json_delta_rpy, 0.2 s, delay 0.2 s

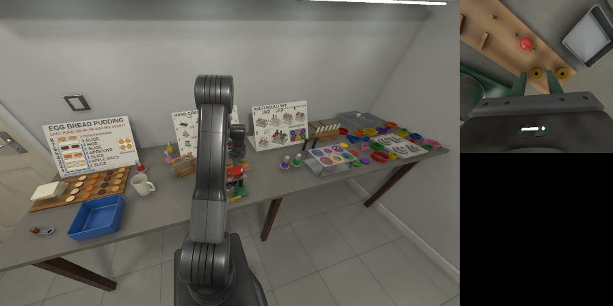R 542 -243 40, 0 0 -100, 70 -71 0, 41. Base. Camera -86 -24 685, 74 -20 -65, -27 -96 0

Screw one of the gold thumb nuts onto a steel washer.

{"arm": {"position": {"x": 0.2, "y": -0.2, "z": -4.1}}}
